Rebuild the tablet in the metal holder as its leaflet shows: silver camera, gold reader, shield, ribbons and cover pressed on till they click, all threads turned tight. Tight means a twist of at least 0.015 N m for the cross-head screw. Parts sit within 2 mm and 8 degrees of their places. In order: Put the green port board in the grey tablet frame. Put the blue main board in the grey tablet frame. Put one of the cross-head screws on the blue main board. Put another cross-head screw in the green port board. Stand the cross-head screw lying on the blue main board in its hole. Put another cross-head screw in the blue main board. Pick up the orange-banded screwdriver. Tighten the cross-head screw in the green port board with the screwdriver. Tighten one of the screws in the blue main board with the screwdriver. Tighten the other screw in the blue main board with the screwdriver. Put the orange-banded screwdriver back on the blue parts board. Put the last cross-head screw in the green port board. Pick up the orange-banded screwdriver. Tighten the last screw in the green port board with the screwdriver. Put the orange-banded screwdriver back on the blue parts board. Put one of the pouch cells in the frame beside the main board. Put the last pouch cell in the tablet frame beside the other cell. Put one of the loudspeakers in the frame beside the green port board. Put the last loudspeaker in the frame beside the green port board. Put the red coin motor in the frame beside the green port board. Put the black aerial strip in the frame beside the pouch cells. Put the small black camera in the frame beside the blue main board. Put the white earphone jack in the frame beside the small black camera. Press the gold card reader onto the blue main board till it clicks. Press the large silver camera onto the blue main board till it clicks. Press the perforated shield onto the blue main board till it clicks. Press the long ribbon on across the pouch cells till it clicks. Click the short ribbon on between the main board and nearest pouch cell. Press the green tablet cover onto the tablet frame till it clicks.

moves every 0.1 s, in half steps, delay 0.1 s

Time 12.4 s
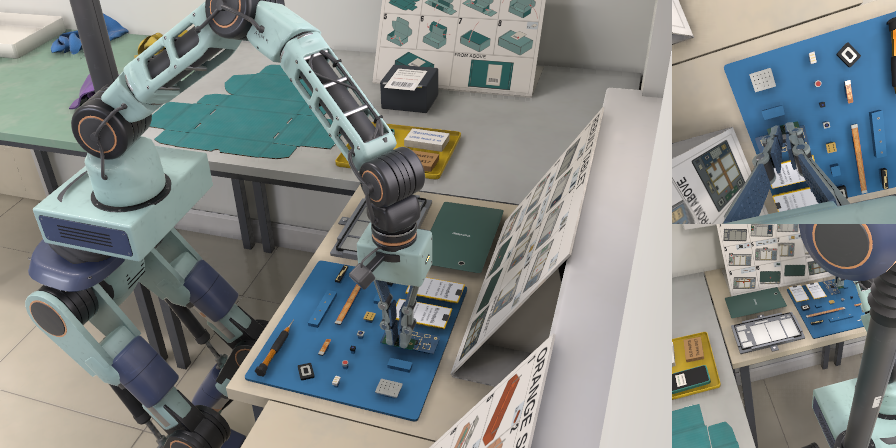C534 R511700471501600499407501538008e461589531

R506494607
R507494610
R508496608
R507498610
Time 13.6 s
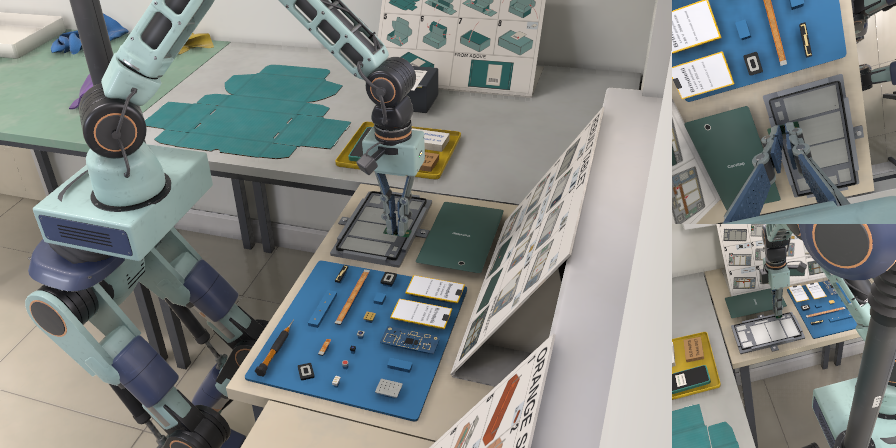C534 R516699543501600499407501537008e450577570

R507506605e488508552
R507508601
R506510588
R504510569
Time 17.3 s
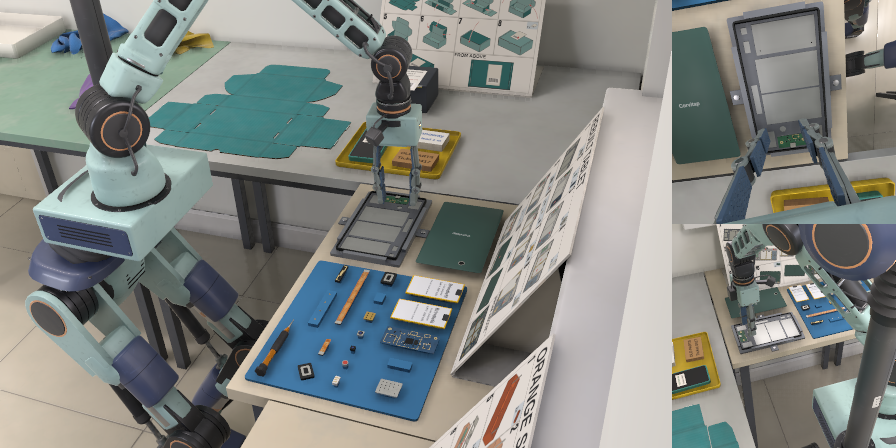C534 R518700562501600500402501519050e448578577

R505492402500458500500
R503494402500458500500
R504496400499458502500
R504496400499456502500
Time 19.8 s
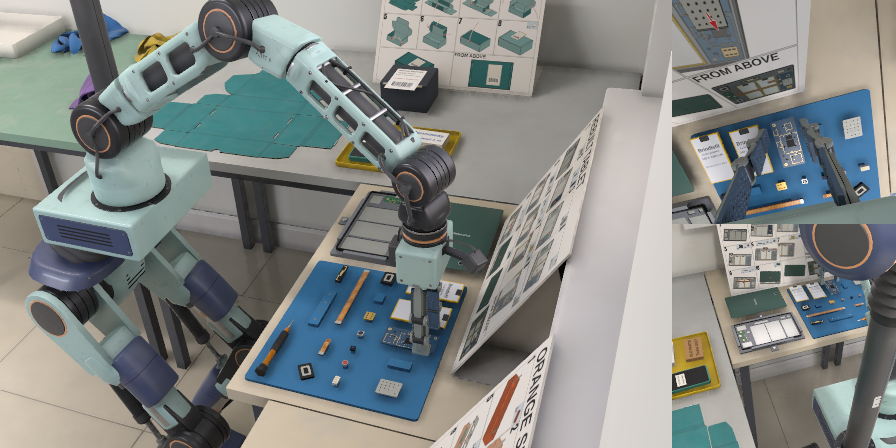C534 R522702468501600499463500407050e460594518

R500510500
R500508500
R500504500
hold
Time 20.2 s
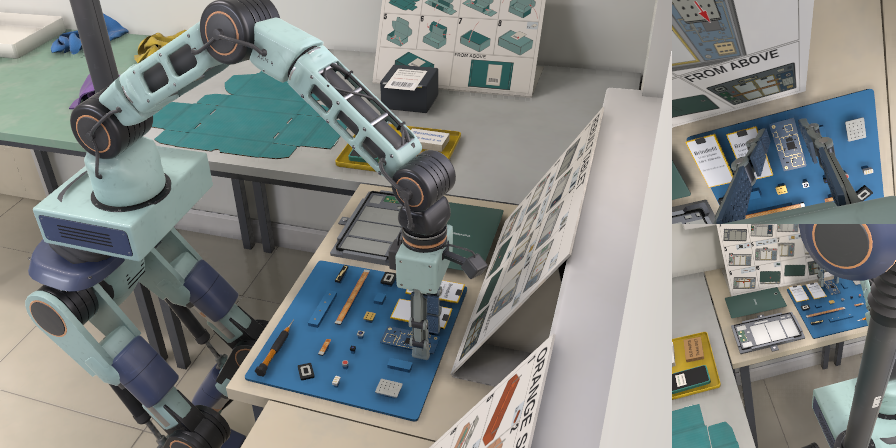C534 R522704468501600499463500407050e460595518

R500500500500500500487
hold
hold
hold
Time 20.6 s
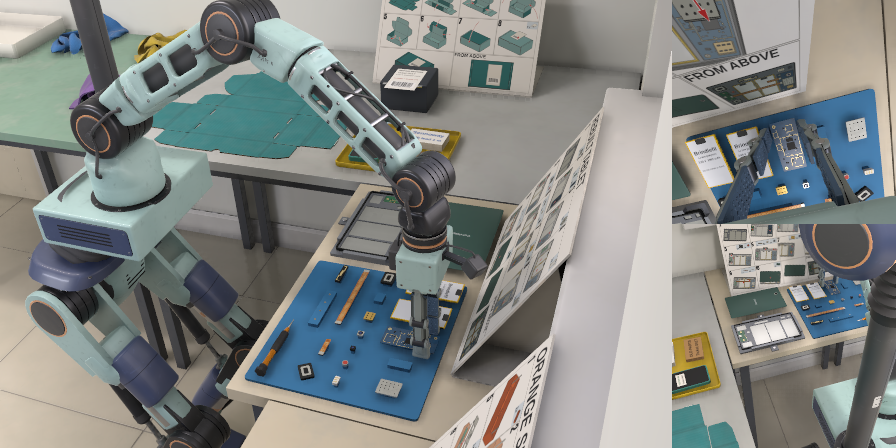C534 R522704468501600499463500407040e460595518

hold
R499490502
R497480510
R492478530
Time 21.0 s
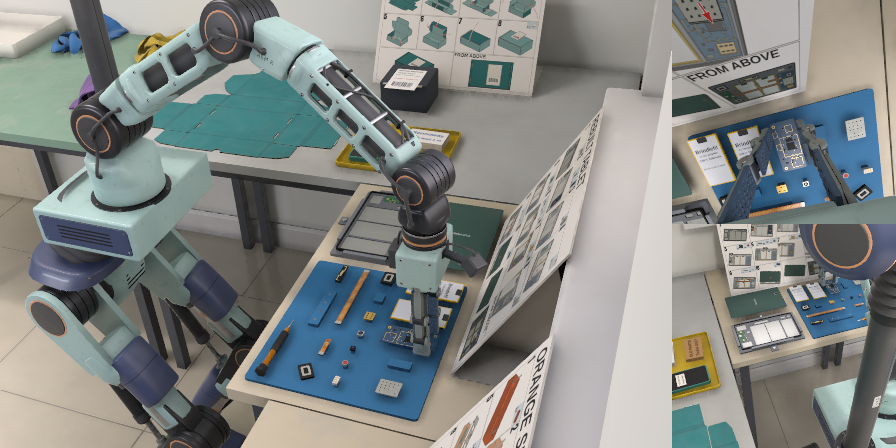C534 R521702469501600499463500407040e459593518

R489482550
R486488571
R483490585
R481494593
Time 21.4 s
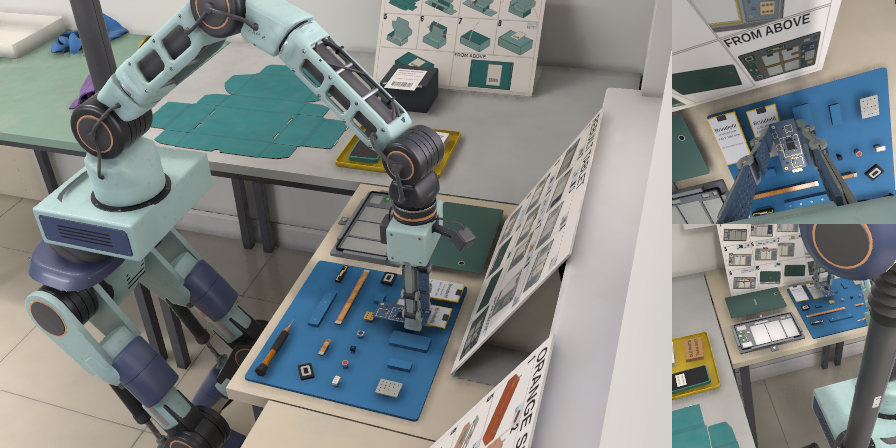C534 R518699484501600499463500407040e456585527

R481496598498500499500
R479498599
R478498600
R479500599
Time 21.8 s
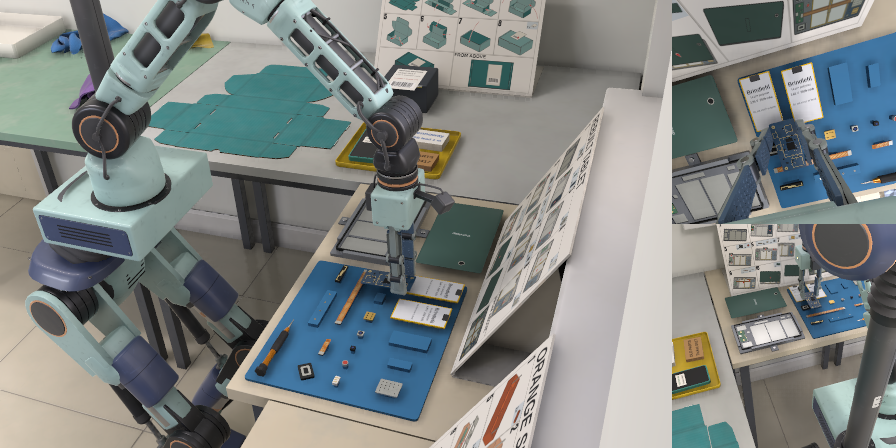C534 R514699505502600498463499407040e450576539

R479504599
R481506595499500502500
R482506587
R485510573
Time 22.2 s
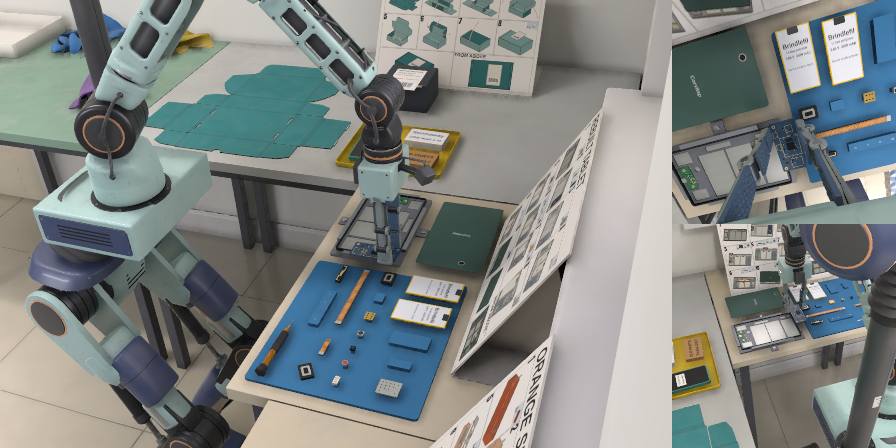C534 R510700526502600497463498407040e446572549

R487512558
R492514540
R494512526
R497508512
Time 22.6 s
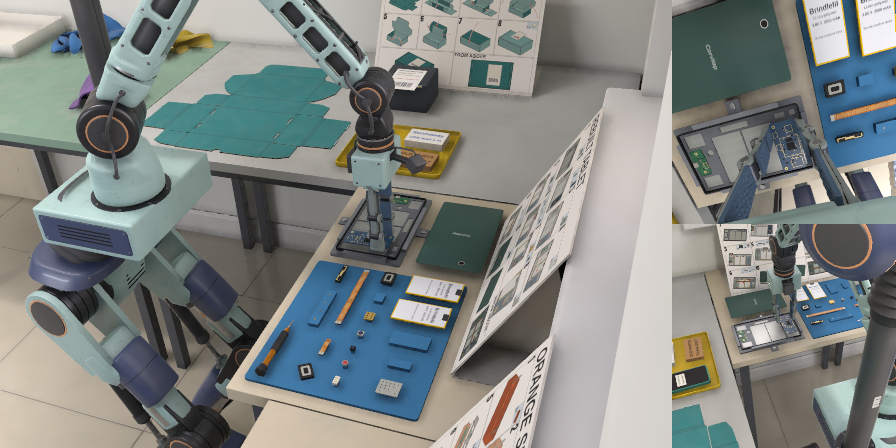C534 R508703536502600498463498407040e446571553

hold
hold
hold
R500504500
R502508501
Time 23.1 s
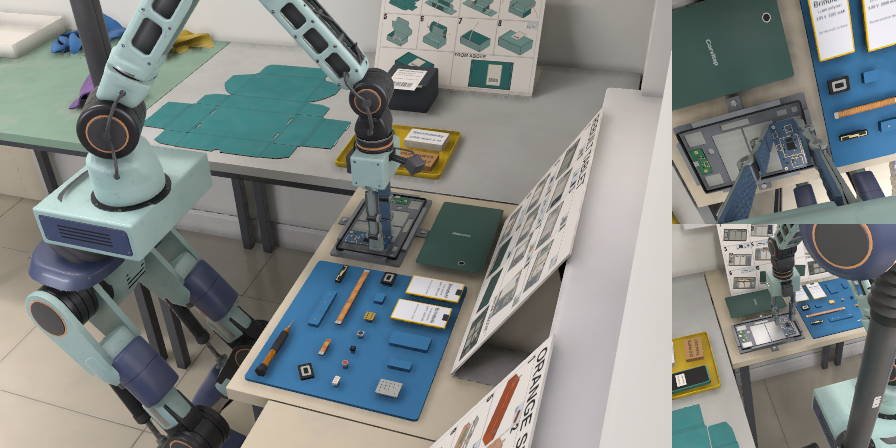C534 R508703536502600498463499407040e446572553

hold
R500504500
R500502500
R500502500500502500505
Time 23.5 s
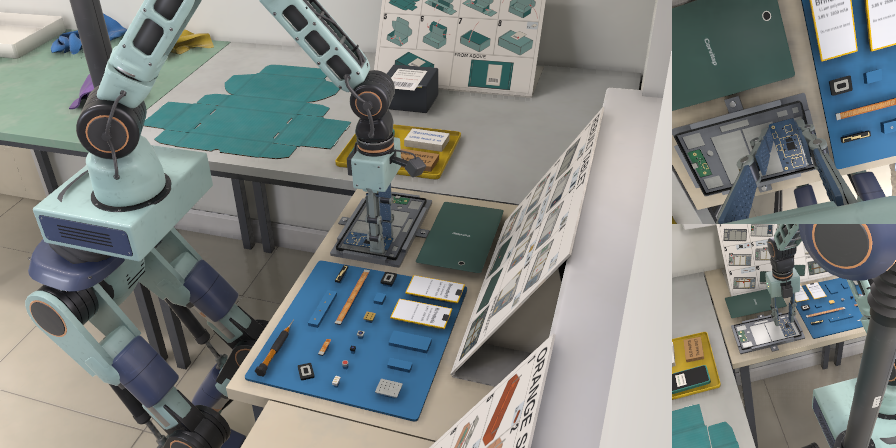C534 R508705537501600498463499407040e447572553

hold
hold
hold
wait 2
R500496500
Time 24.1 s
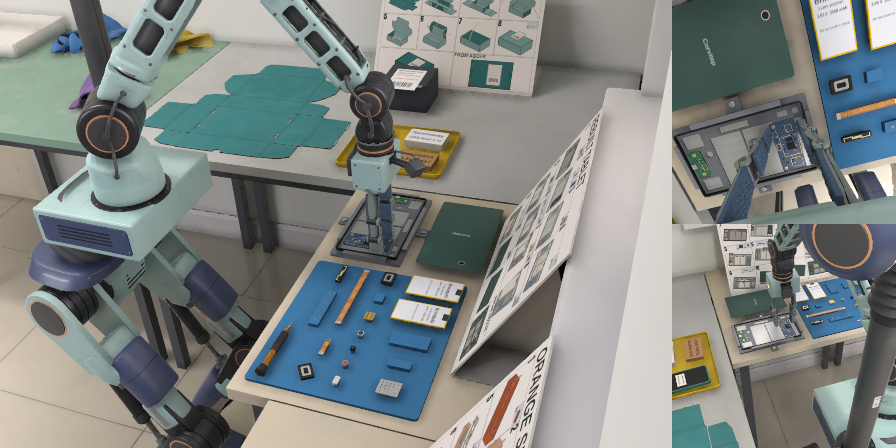C534 R508705537502600498462499408045e447572553

R500492500
R502492501
R502496501
hold
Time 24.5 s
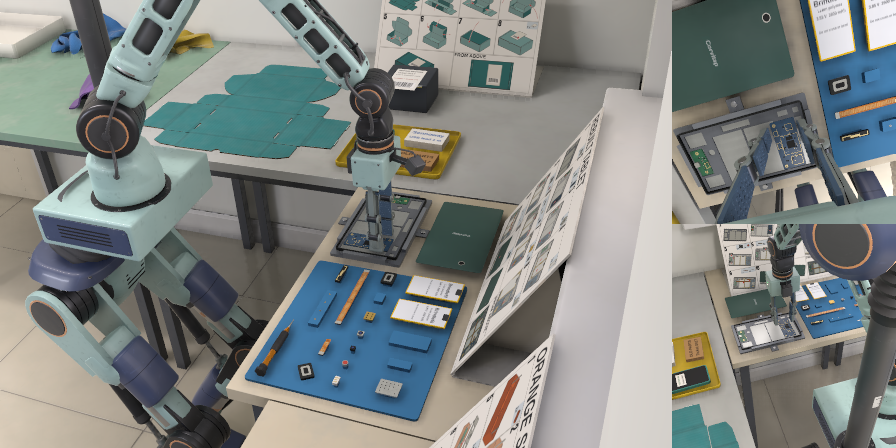C534 R508703537502600498462499408045e446572553

R498500499500500500460
R500500500500500500460
R500500500500500500460
R500500500500500500469
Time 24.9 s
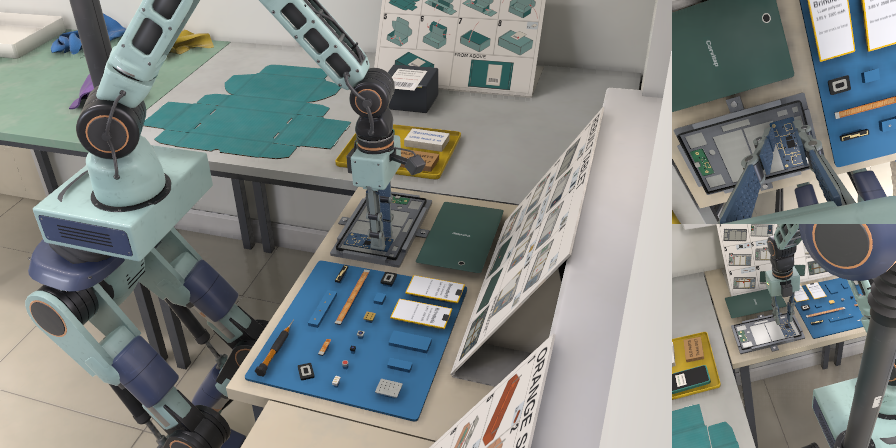C534 R508703537502600498462499408018e446572553

hold
hold
R497500501
R490504506
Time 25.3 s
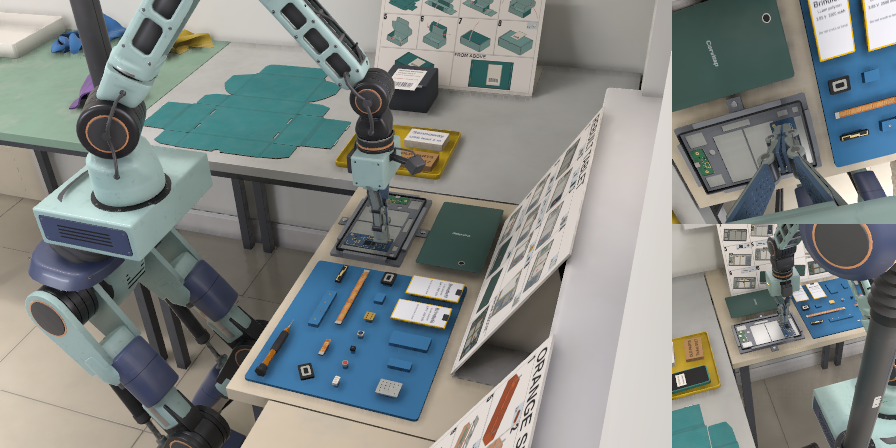C534 R508703537502600498462499408000e446572553

R482506514502498501500
R479506516504498502500
R480506515
R487506509
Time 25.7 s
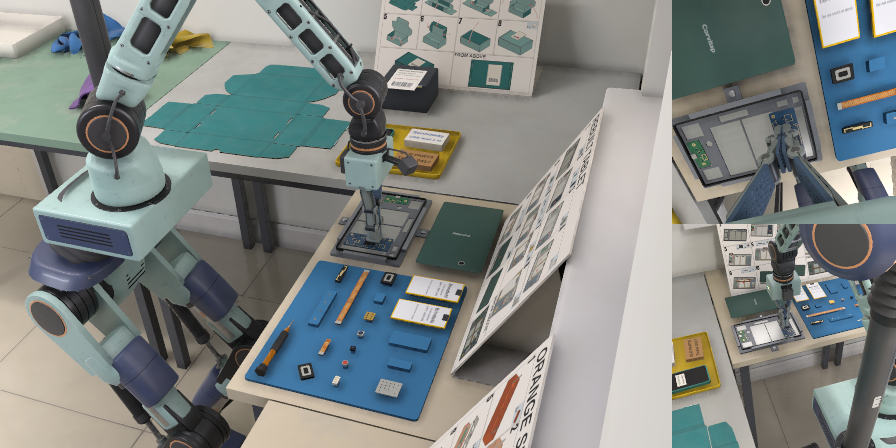C534 R504705540501600499463500407000e445571554

R496506503
R497504496
R495504496
R495504493
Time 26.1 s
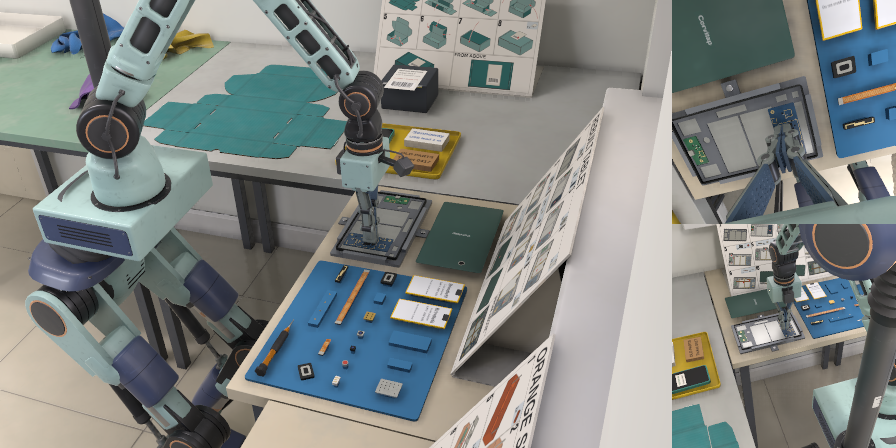C534 R503705540501600500463500407000e445570553

R493504492
R493504492
R493504492
R493506492
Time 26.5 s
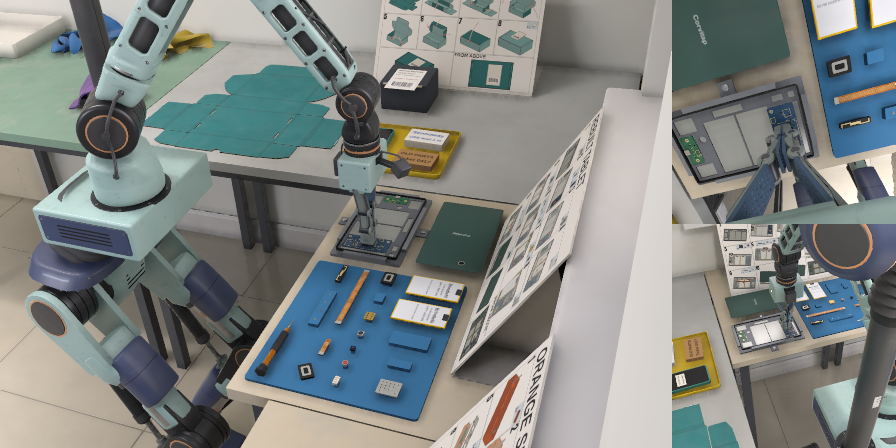C534 R501705538501600500463500407000e444570553

R493506492
R493504492
R491504491
R491506491
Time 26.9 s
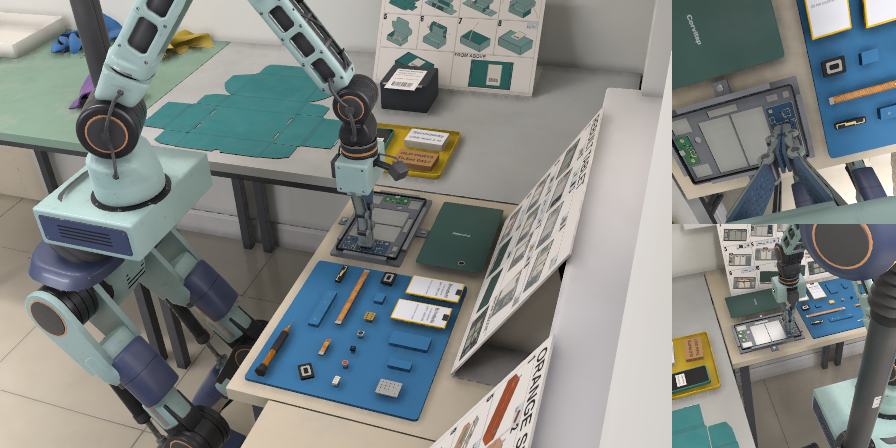C534 R500706537501600500463500407000e444570552

R495502493
hold
hold
hold
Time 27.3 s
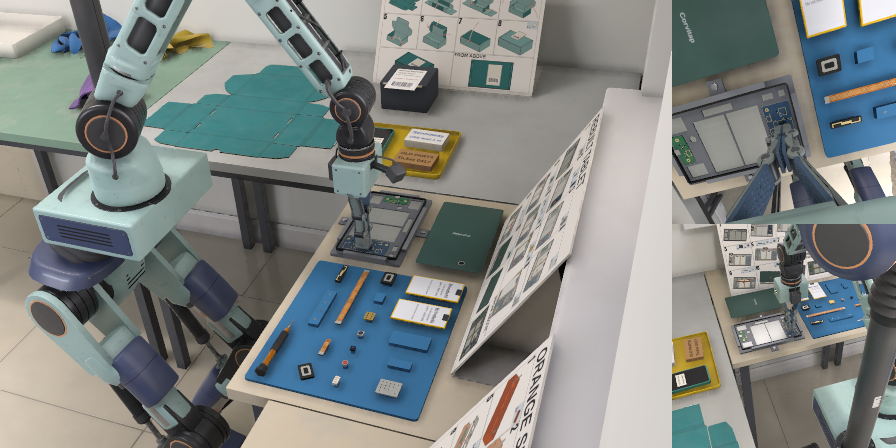C534 R499706536501600500463500407000e443570551

R496490494498490495505
R494480488496476489500
R489476481495464482500
R485480471496454476500
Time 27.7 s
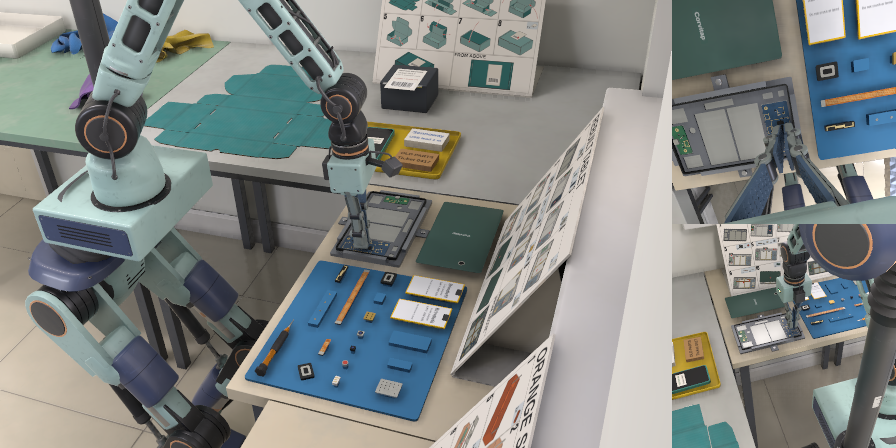C534 R498702534509600498478500402011e437566549

R481486466499452475500
R481490466501454476500e452482448
R484494468502456477500e457488441
R484496470503458479500e463496435
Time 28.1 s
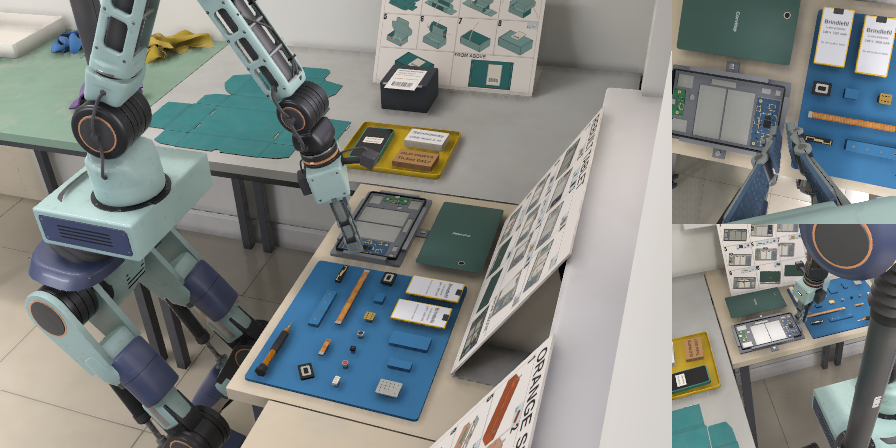C534 R494700526527596504513500401011e426561538

R484498468505460480500e464502432
R484496468507460481500e466506428
R484498468510460480500e468512424
R484500464510458478497
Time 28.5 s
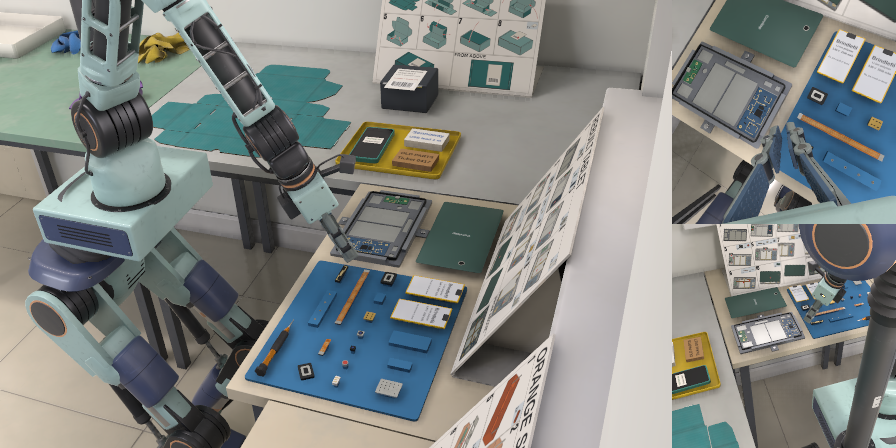C534 R490700519538591518542501409011e419563523

R483500456513452477500
R482500454516448477500
R482504454519448478500
R481508453520448481500
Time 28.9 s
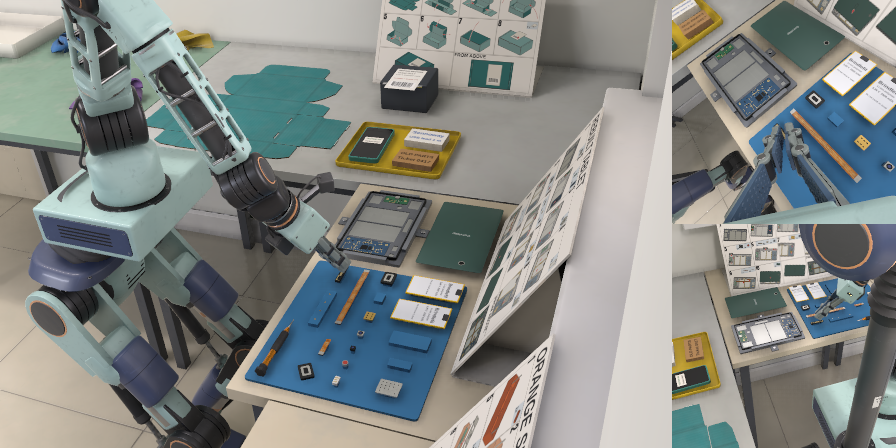C534 R486700510541581543572500431006e414571502

R481512453522448482500
R484514459520454485500
R488518470515466492500
R493516483511480496500
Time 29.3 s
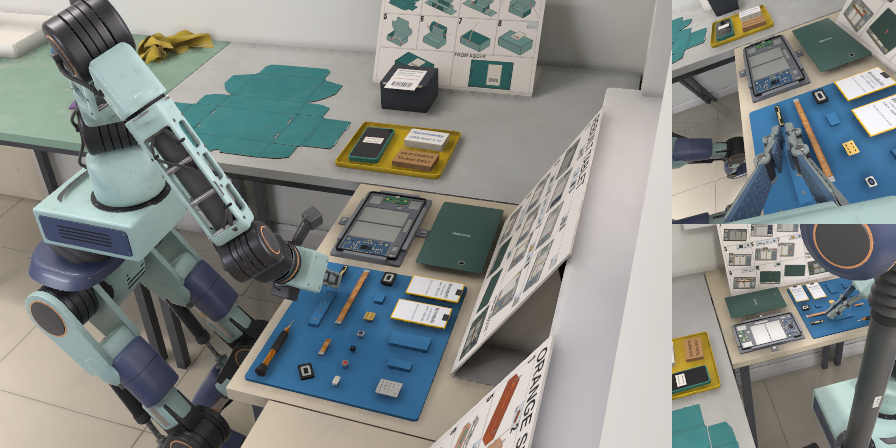C534 R483703501530569566591499459006e416587486

R498508495
R501502498500498500500
hold
hold
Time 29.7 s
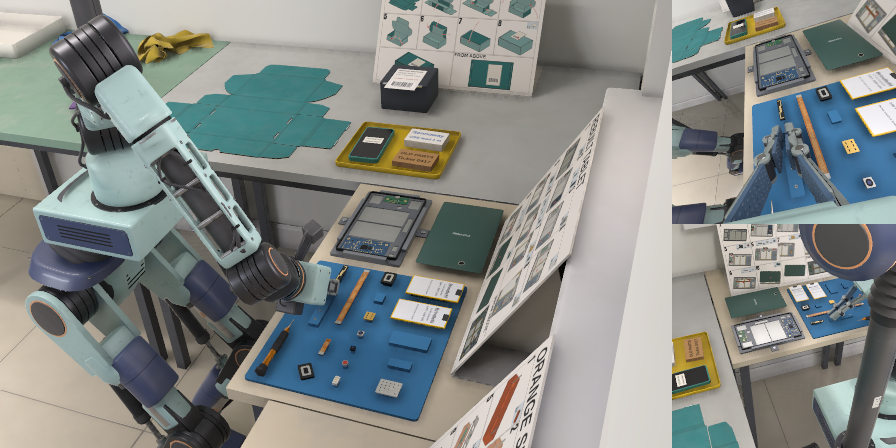C534 R482704500528567569593500463006e417590483

R502500501500500500504
hold
R500500500
hold
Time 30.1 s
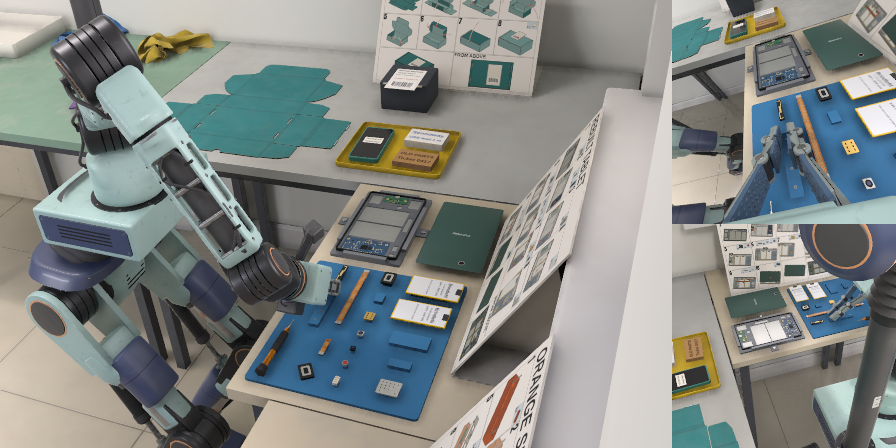C534 R482704500528567569593500463010e417590483

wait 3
R500500500500500500503
R500500500500500500503
R500500500500500500497
hold
